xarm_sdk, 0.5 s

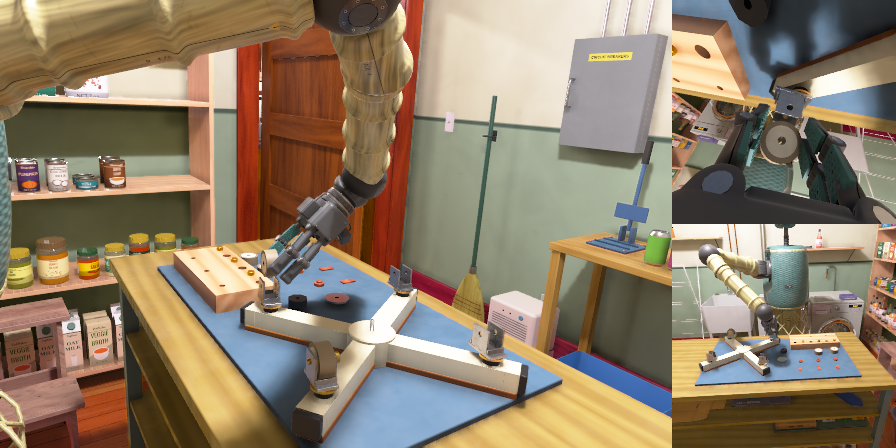R 609 -132 141, -69 14 -71, -19 -98 0, 48. Base. Camera 205 -921 449, 54 81 -25, 84 -54 5
arm.set_servo_cartesian([608.9, -131.8, 140.6, 180.0, 45.1, -11.1])
arm.set_gripper_position(365)
base.move(0.0, 0.0, 0.0)

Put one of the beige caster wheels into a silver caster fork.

arm.set_servo_cartesian([610.2, -131.8, 131.5, 180.0, 45.1, -11.1])
arm.set_gripper_position(292)
